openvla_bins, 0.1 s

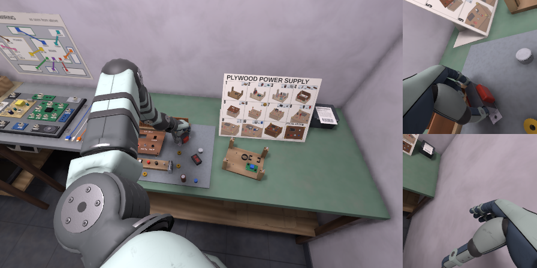R 521 277 56, 0 62 79, 69 -57 45, 81, tips 13 -10 103, 18 89 104, 3 90 105, -11 90 102. L -83 11 903, 0 62 78, -65 59 -47, 27, tips 13 -12 105, 15 -66 106, 6 -37 58, -9 -34 52. Base. Head 43 52. Camera 765, 0 -61 -79

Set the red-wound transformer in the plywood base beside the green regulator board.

128 128 128 128 128 128 255 128 128 128 128 128 128 128 128 128 128 128 128 128 124 122 128 128 128 37 128 128 128 128 128 128 128 128 127 128 128 128 128 128 128 128 128
